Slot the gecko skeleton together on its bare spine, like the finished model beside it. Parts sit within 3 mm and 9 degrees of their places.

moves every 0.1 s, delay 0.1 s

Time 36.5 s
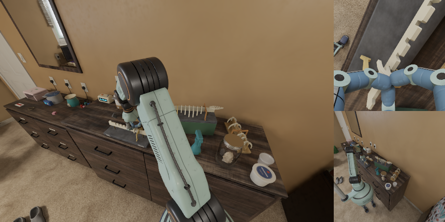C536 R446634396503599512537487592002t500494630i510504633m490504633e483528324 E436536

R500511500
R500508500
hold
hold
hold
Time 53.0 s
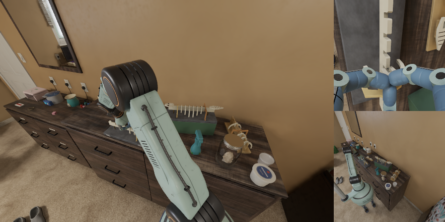C536 R439633398517592536572463559003t500492631i510502633m491506633e476529320 E436536

R501512500t500505496i488497492m510494492
R501512500
R500508500i488497492m510494492
hold
Rt500504498
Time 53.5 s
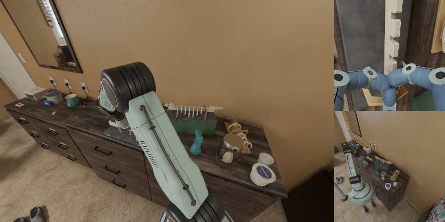C536 R439637397517592536572463559002t500493630i510501631m492505632e475530321 E436536

hold
Ri489497493
Rt500500499i493499495m506497495
Rt500494501i500503499m499501499
Rt500490503i506506501m494504501
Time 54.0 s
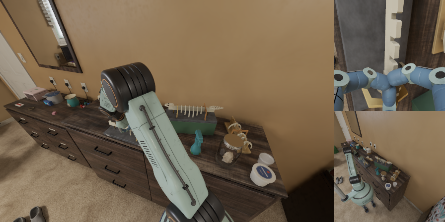C536 R439638397517592536572463559002t500493630i510500631m492504631e474531321 E436536

Rt500490504i506507502m492505502
Rt500491503i505507502
Rt500493503i502504501m497502501
Ri500502500
Rt500496503
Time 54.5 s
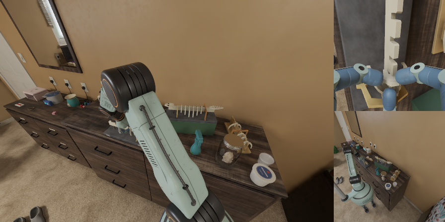C536 R439638397517592536572463559020t500482631i516508633m484509633e474531321 E436536

R500500501
R500497501t500500501
R500488500t500503499
R500481500
R501484502499495499500
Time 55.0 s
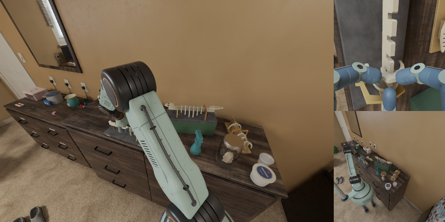C536 R439634398517592536572463559020t500481634i515509633m484509633e475530321 E436536

R503493505497489498500
R503498507495486497500
R504499508495484497500
R503500507495484497500
R504501507495484496500
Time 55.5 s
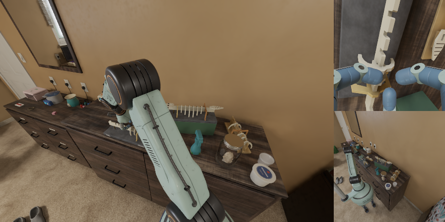C536 R441631400513593534555465576020t500482633i515509633m484509633e478529321 E436536

R503502507495484496500
R503502507495485497500
R502506504497491498500
R501510501499497500500
R500511500
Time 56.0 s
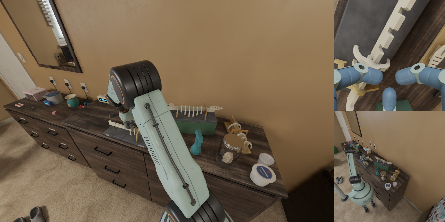C536 R442633403511595529534469589020t500482633i515509633m484509633e478530324 E436536

R500511500
R500509500
Rt500497502
Rt500496503
Rt500495504
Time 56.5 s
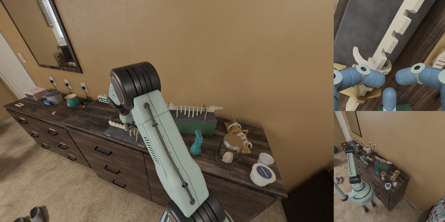C536 R442636403510595529534469589018t500485630i515509633m484509633e478531325 E436536

R500501500t500494504
R501489500t500494505
R504476500t500494504
R517468499500503500500t500499501
R531468498500507500500t500502498
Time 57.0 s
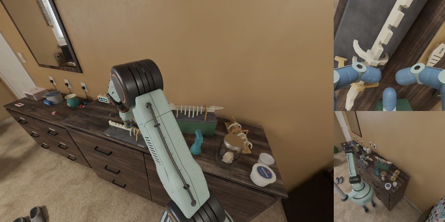C536 R444629403511595529534469589022t500479635i515509633m484509633e480529323 E436536

R543475497500510499500t500503498
R549479497500511499500
R551482497500511500500
R553482496500512500500
R553482496500512499500
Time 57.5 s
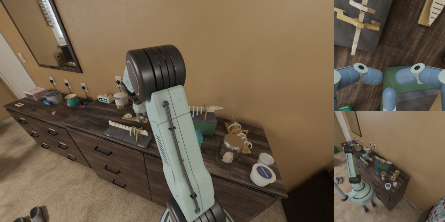C536 R472616401516595526552469580020t500482633i515509633m484509633e494519314 E436536

R552482496500511499500
R552483496500511499500
R554484497500512499500
R554486497499511499500
R553488497499511500500
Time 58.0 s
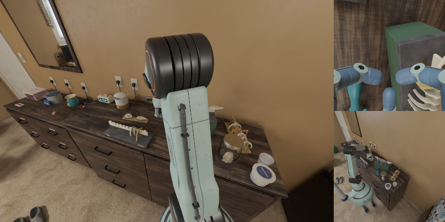C536 R498608399521595523566469568020t500482633i515509633m484509633e502515308 E436536

R554489497500511500500
R555492497500511499500
R555494497500512499500
R555496497500513499500
R556498497500513499500
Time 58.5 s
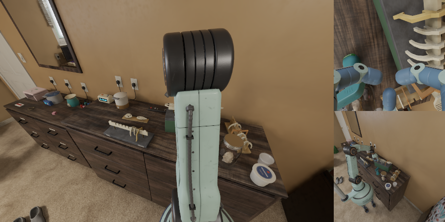C536 R531603397525595517581470551020t500482633i515509633m484509633e510513305 E436536

R557499498500513499500
R556501498500512499500
R555503498500512499500
R556503498500512499500
R556503497500512499500
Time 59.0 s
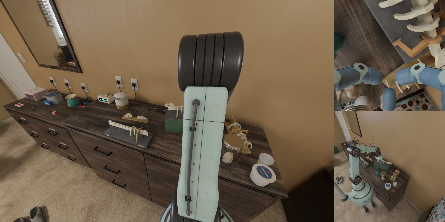C536 R558603395528595511589470533020t500482633i515509633m484509633e516514310 E436536

R556504498500512499500
R556504499500512499500
R556506500500514499500
R555508502500516499500
R552512507500514499500
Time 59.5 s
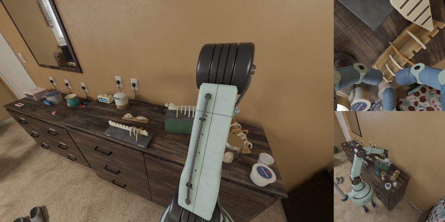C536 R589605394530595504595470510020t500482633i515509633m484509633e529519319 E436536

R549516512500511499500
R544522518500507499500
R538529523500505500500
R528536528500504500500
R519541529501503499500
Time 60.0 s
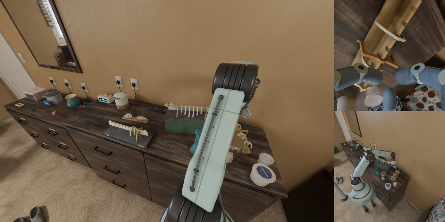C536 R613617403530595498595470494020t500482633i515509633m484509633e546533334 E436536

R509540521
R502533510
R499519503
R499507501
hold
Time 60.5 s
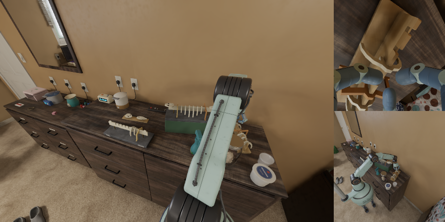C536 R617633410531595498595469492020t500482633i515509633m484509633e552546344 E436536

hold
R500507500
R500513500t500505500i496498500m505497500
R500516501
R499513501t500505500i496498500m505497499
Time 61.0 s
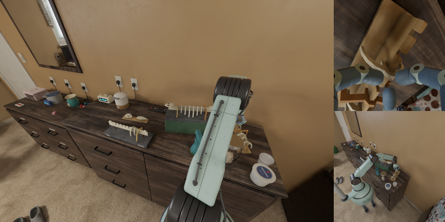C536 R617637410531595498595469492015t500485633i514508633m486508633e552547344 E436536

R499507500t500504500i496497500m505497499
R500502500t500504500i496497500m505497500
Rt500504500i496498500m500499500
Rt500499500i499500499m501499499
Rt500502498i495498496m505497496
